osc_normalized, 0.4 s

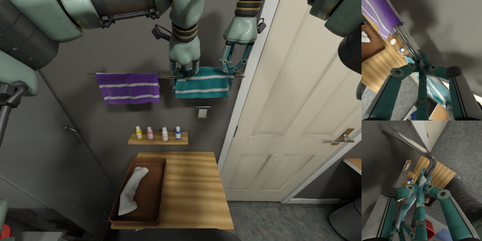R 576 -177 606, 19 0 -98, -98 1 -19, 6, tips 0 -15 145, 6 3 147, -11 2 146. L 568 -12 598, 64 -1 -77, 77 -1 64, 6, tips 0 15 144, 9 -3 146, -9 -2 146. Base. Head 0 35. Camera 115 -1 708, 82 0 -58, 0 -100 0

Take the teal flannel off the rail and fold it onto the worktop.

[-0.011, 0.003, 0.046, 0.000, 0.000, 0.000, 0.90, 0.000, 0.006, -0.004, 0.000, 0.000, 0.000, 0.000, 0.000, 0.000, -0.029, 0.000, 0.037, 0.000, 0.000, 0.000, 0.92, 0.000, 0.000, 0.000, 0.000, 0.000, 0.000, 0.000, 0.000, 0.000, 0.000, 0.000, 0.000, 0.000, 0.000]
